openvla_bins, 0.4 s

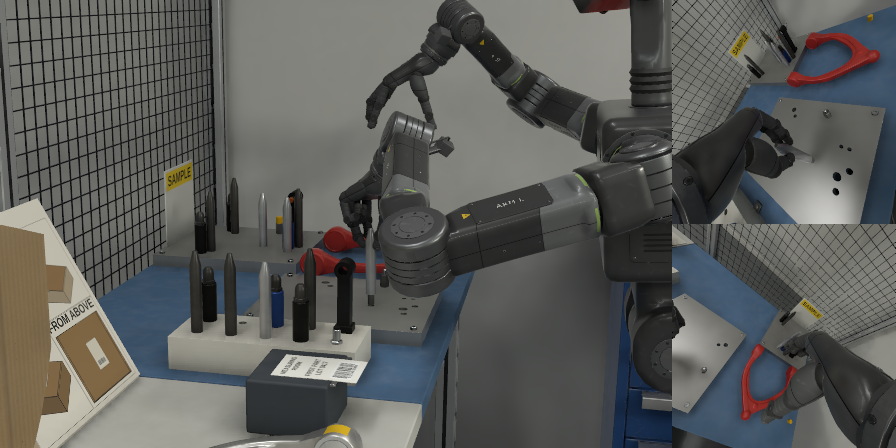R 126 -194 1899, 0 97 23, -97 -6 22, 96, tips 15 -12 123, 21 106 124, 4 106 125, -13 107 122, -28 104 102. L 62 30 1714, 0 97 23, 60 18 -78, 10, tips 15 -34 124, 23 -59 125, 6 -60 125, -10 -43 56, -22 -41 51. Base. Camera 562, 0 -97 -23

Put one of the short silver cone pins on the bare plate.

128 128 128 128 128 128 255 128 128 128 128 128 128 128 128 128 128 128 128 128 128 128 129 139 128 131 128 130 0 128 128 128 128 128 128 128 128 128 128 128 128 128 128 128 128 128 128
